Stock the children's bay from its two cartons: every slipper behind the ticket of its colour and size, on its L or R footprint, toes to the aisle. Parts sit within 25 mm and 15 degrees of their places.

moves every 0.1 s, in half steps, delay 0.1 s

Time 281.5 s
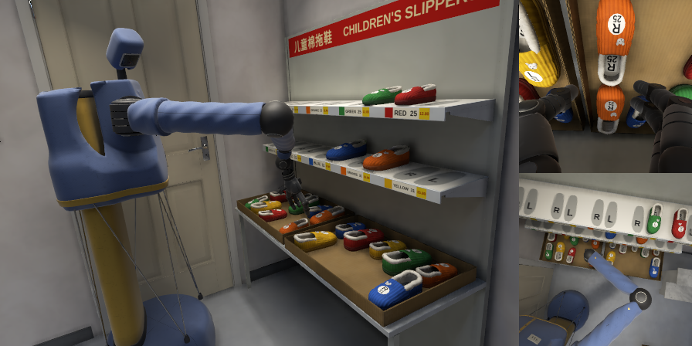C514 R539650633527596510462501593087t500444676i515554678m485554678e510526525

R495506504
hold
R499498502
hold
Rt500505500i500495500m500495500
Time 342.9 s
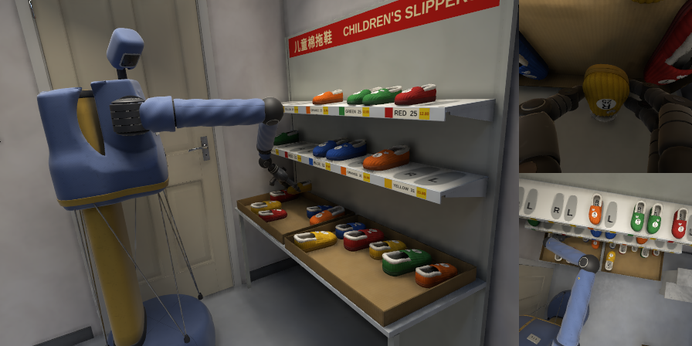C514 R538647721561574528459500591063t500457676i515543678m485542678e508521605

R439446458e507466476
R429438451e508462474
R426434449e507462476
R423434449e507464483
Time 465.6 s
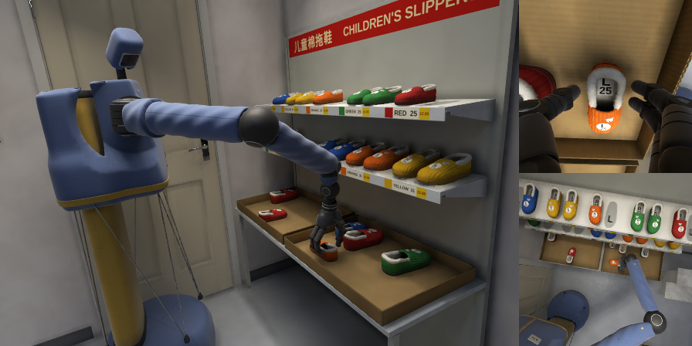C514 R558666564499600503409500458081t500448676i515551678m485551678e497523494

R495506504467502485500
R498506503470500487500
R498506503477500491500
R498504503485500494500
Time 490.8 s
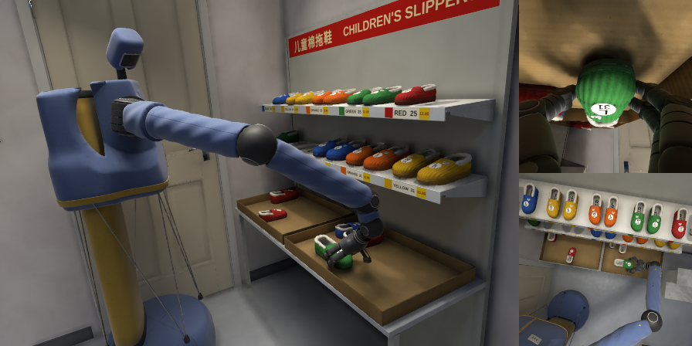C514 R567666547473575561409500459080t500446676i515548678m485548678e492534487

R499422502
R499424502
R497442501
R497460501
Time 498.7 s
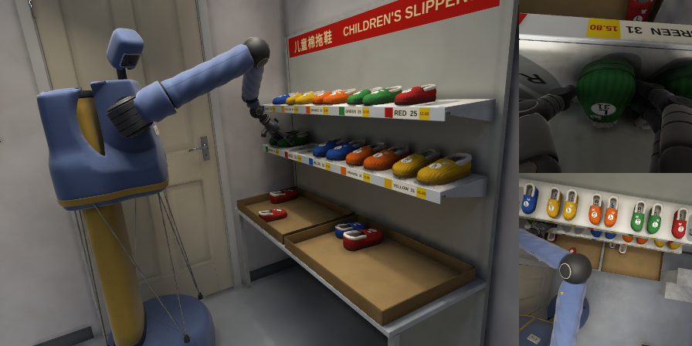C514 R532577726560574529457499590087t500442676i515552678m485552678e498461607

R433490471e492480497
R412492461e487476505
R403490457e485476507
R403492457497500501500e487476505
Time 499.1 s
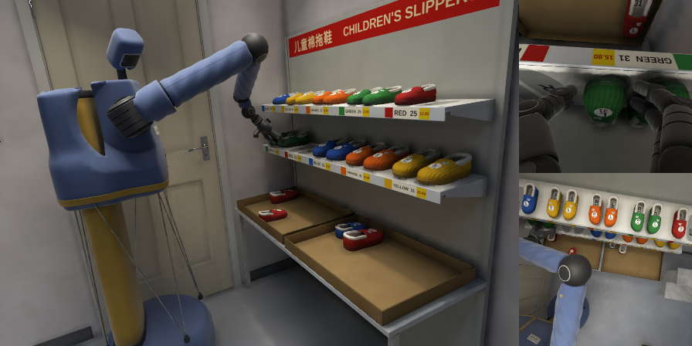C514 R517575719561574530457499590088t500444676i515554678m485554678e495455606

R409494456496498502500e489480502
R427502457497494505500e500486483
R462514457495486507500e521506452
R492526455494478508500e540526418
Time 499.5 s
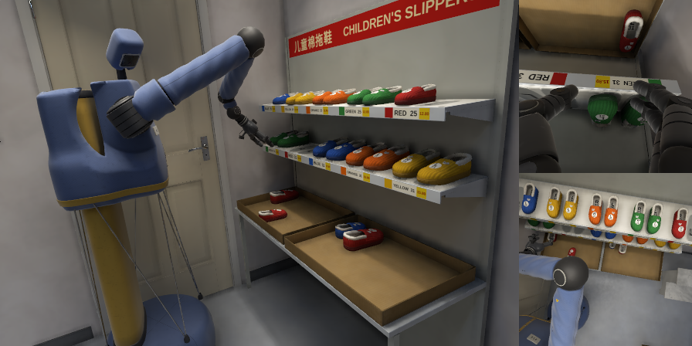C514 R500575709558575531454499589088t500444676i515554678m485554678e495452602

R512536455492470512500e550544389
R520540453491466513500e551552373
R523540453491464513500e544552373
R522540454491464513500e536554381
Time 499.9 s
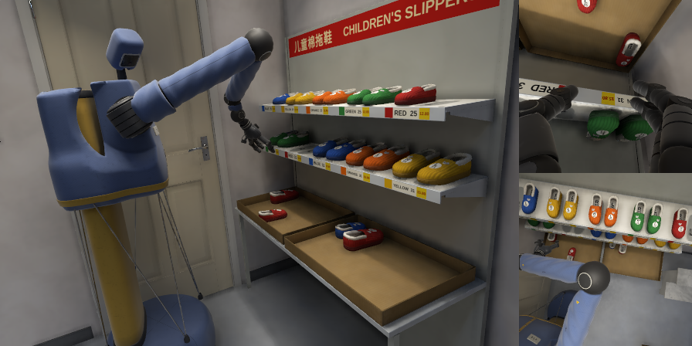C514 R502583699545581538435500576088t500444676i515554678m485554678e504461579

R522540454489464512500e527550394
R522542454489464512500e520544404
R522540454489464509500
R523540455487464508500
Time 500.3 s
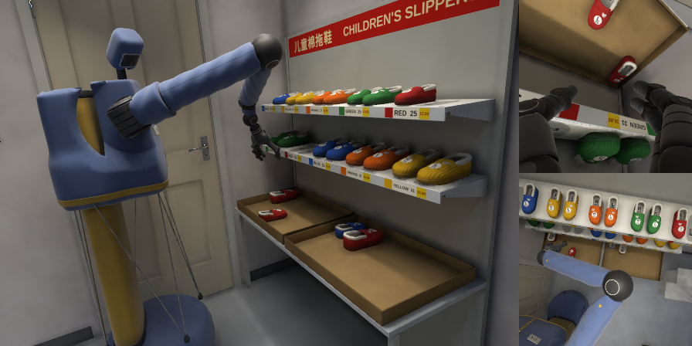C514 R507593689527587540417500556088t500444676i515554678m485554678e508469560

R525540454487464508500
R523540455487464508500
R522540454487464505500e502516472
R522540454485464504500e502512487
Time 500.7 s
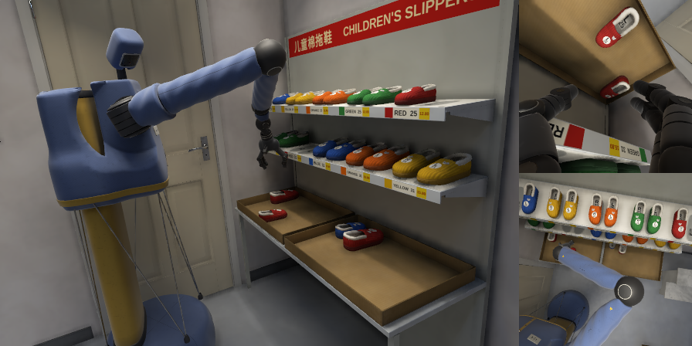C514 R512602679512592537405499532088t500444676i515554678m485554678e509474550

R521540456486466503500e502508494
R521540459486466503500
R522540457484464501500
R521540456486466500500
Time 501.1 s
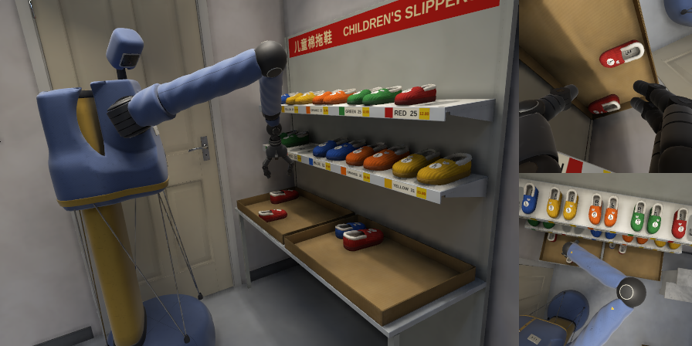C514 R517611669501596529400499506088t500444676i515554678m485554678e510475551

R521540456484466499500e507522507
R521540456484464499500e509532511
R520540458485464497500e508528513
R521540456486466495500e509536508
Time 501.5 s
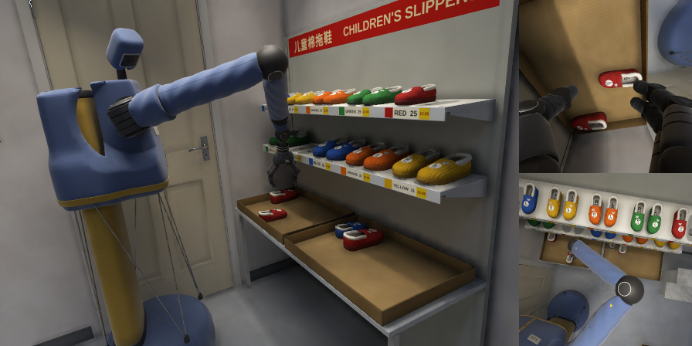C514 R522621659495598518402499479088t500444676i515554678m485554678e511479552

R519540455485466494500e509534508
R520540458485466494500e508530513
R518538459486464493500e508536513
R520538458487464491500e508542506
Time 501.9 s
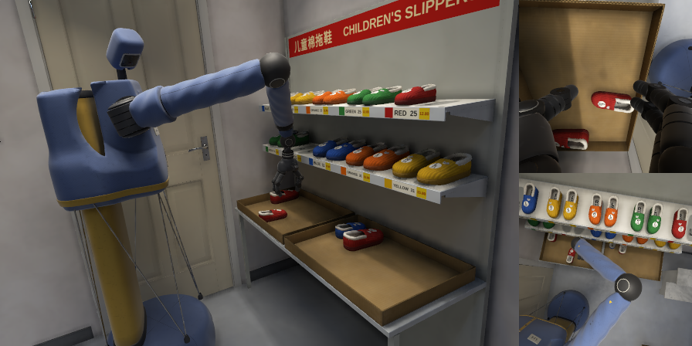C514 R527630649496600507411499454088t500444676i515554678m485554678e513486554

R522538457487466491500e508544496
R527534458487466491500e505530506
R527532460488464489500e505532503
R534524465489464488500e505534493
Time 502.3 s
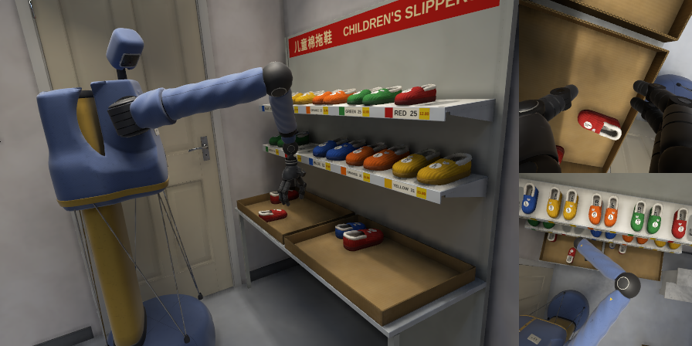C514 R533639640501600497426499432088t500444676i515554678m485554678e514493553

R538522466491466489500e504540483
R543518466492466487500e503546478
R546514469492464487500e502550472
R549510471492464487500e501532481
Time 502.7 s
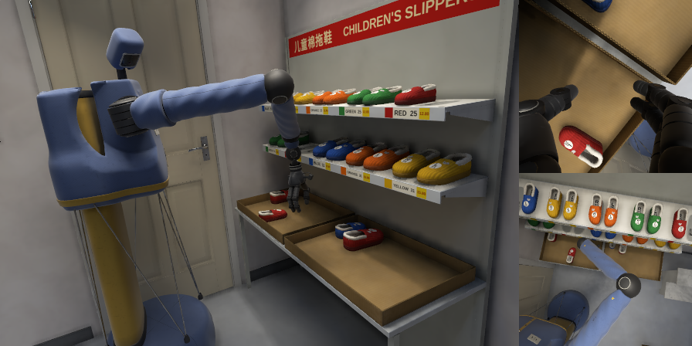C514 R542644632511599492447499415088t500444676i515554678m485554678e514502548

R554506471493466485500e500514483
R553506473494464484500e498526467
R552508470496464485500e497530459
R553508469499466484500e496516461
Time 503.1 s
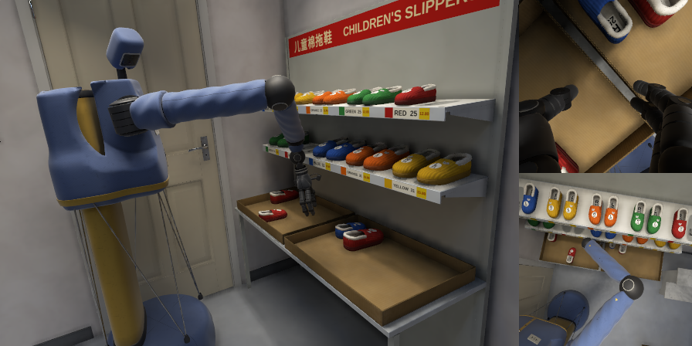C514 R554646625523597492472499404088t500444676i515554678m485554678e514505542

R555506470499466484500
R554504471499464484500e491512450
R554508471501464484500e489534434
R553508469501464484500e487534430
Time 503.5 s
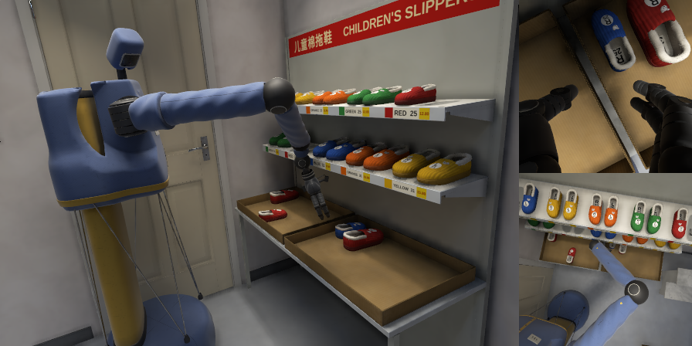C514 R567648619535594498498499400088t500444676i515554678m485554678e512508531

R553508469503464485500e485524434
R551506472505464486500
R549506471505466486500e477540424
R544502475505472486500
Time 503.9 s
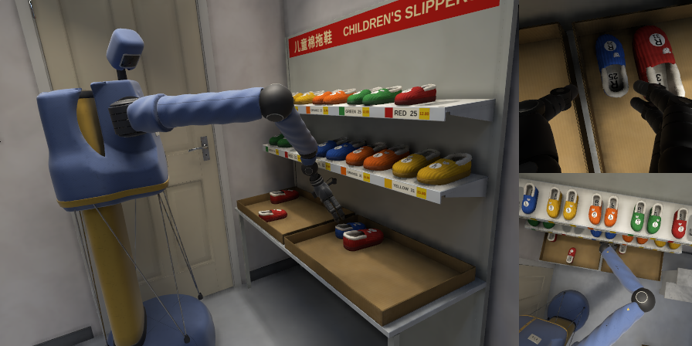C514 R579650613543590509524499403088t500444676i515554678m485554678e508512518

R531504480505480489500
R517498493505488493500
R506498499
hold
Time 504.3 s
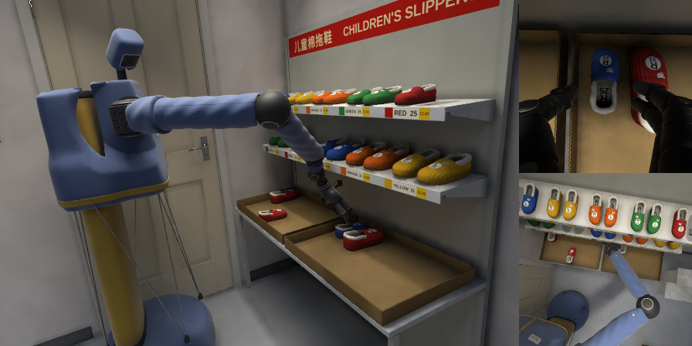C514 R586651609547587517536499407088t500444676i515554678m485554678e506514512

hold
hold
Rt500505500i500495500m500495500
hold
Rt500505500i500495500m500495500
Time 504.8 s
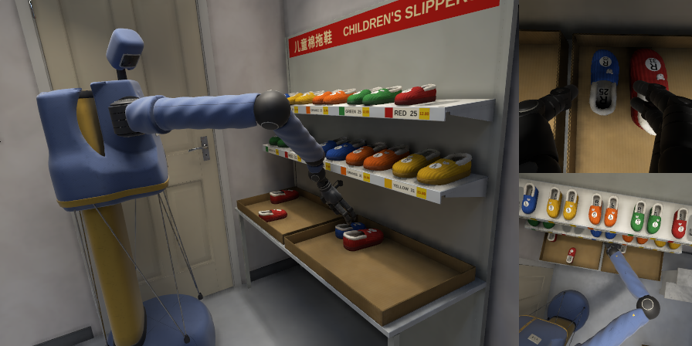C514 R586651609547587518536499407083t500446676i515552678m485552678e506515511

Rt500505500i500495500m500495500
Rt500505500i500495500m500495500
Rt500501500i500499500m500499500
Rt500507500i500495500m500495500
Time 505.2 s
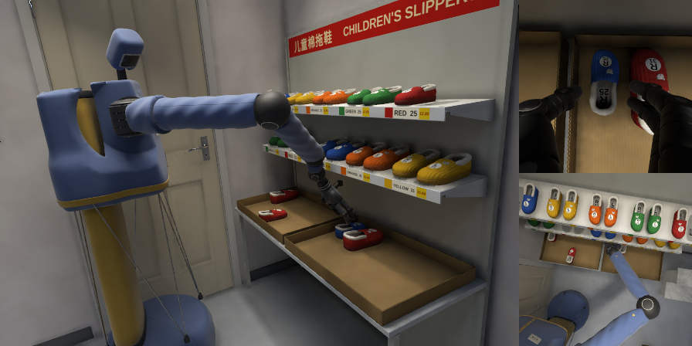C514 R586651609547587518536499407072t500452676i515546678m485547678e506515511

Rt500502500i500498500m500498500
Rt500508499i500494499m500494499
Rt500499500i500501500m500501500
R497504501500498500500i500501500m500501500
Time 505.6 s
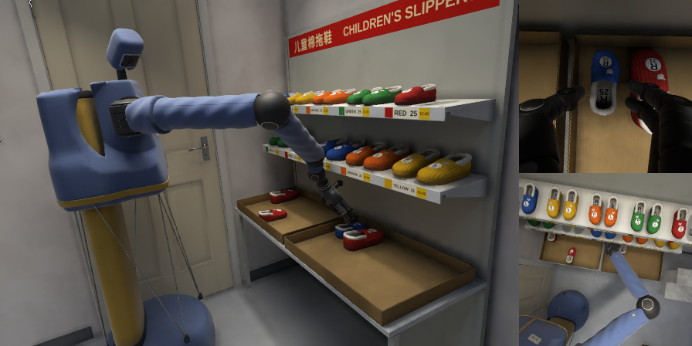C514 R586651609547587518536499407063t500457676i515543678m485543678e506515512

R498520503
R498540506
R499562509502500501500
R497566508
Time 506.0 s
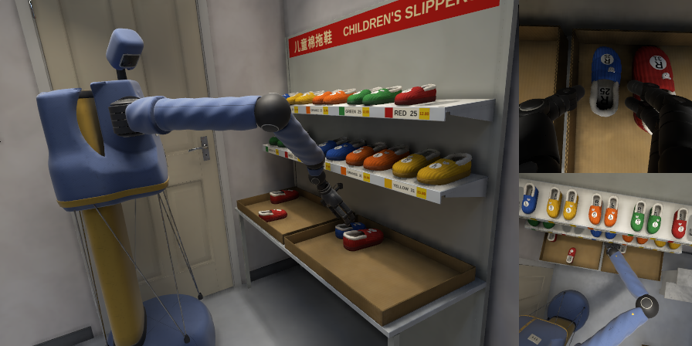C514 R586658610546587518537500407067t500455676i515544678m485544678e507520514

R496554502
R497532501
hold
hold
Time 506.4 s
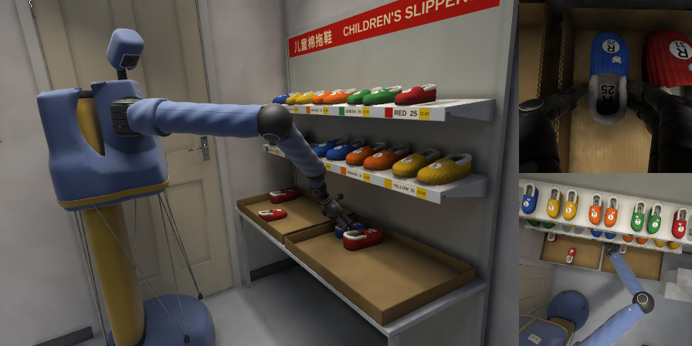C514 R586668611546587519537500407067t500455676i515544678m485544678e507526516

hold
Rt500499500
hold
Rt500503500i500497500m500497500
Rt500511500i500488500m500488500
R497498501t500512500
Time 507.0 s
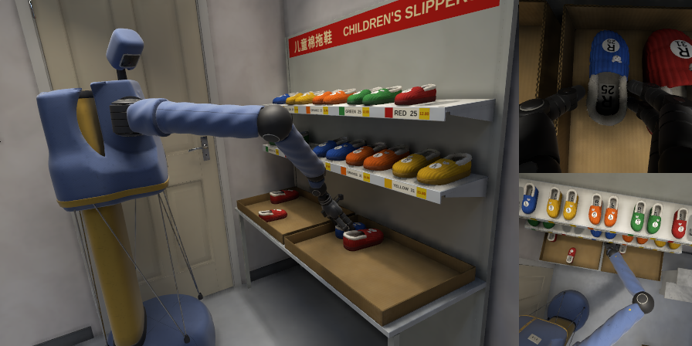C514 R586668611546587519537501407060t500458676i515541678m485541678e507526516

Rt500512500i500488500m500488500
Rt500503499i500498499m500499499
Rt500510497i500493498m500494498
Rt500517495i500488497m500489497
Rt500519495i500486497m500487497
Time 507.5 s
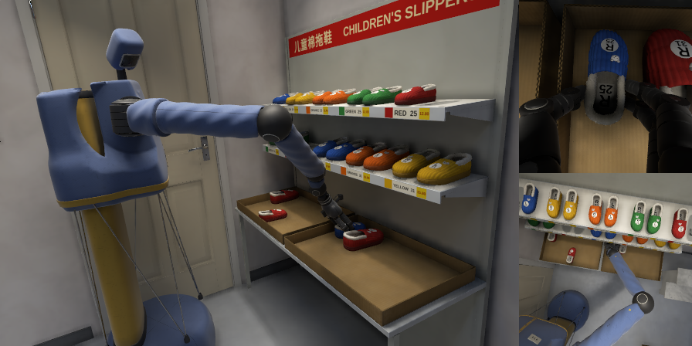C514 R586669611546587519537500407054t500461676i515539678m485538678e507526516

Rt500519495i500485497m500486497
R499486502
R499470502
R499448502
R498432499e497462486
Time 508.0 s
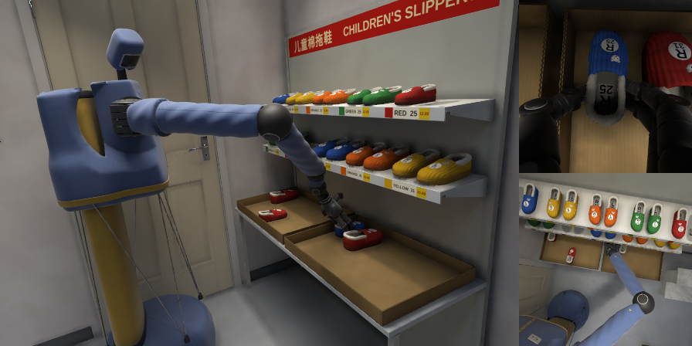C514 R586665611546587519537500407054t500462676i515539678m485538678e507523515

R499422502e497458483
R499424502e499460484
R498440503500500500500e498472489
R499456502e497482493
